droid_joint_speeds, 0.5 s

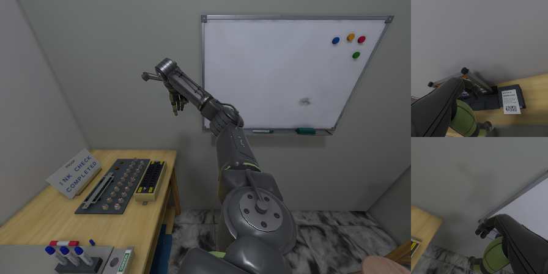R joints 94 69 -61 65 41 -103 56, 459 -654 416, -1 -1 -100, 23 -97 1, 46, tips 15 16 124, 24 77 126, 7 77 126, -10 40 66, -22 39 60. L joints 101 70 -84 77 62 -85 53, 522 568 349, -2 -3 -100, -66 -75 4, 54, tips 15 -13 124, 23 -81 125, 6 -81 125, -10 -40 66, -21 -39 59. Torso joints 468. Base. Head -66 31. Camera 59 -75 680, 34 -78 -52, -92 -40 0

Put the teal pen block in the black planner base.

[0.01, 0.01, 0.00, 0.07, 0.00, -0.05, 0.03, 0.52, 0.000, 0.000, 0.000, 0.000, 0.000, 0.000, 0.000, 0.000, 0.000, 0.000, 0.000, 0.000, 0.000, 0.000, 0.000, -0.01, 0.02, 0.00, -0.02, 0.01, 0.03, -0.03, 0.44, 0.000, 0.000, 0.000, 0.000, 0.000, 0.000, 0.000, 0.000, 0.000, 0.000, 0.000, 0.000, 0.000, 0.000, 0.000, 0.000, 0.040, -0.153, -0.460, 0.00, 0.00]
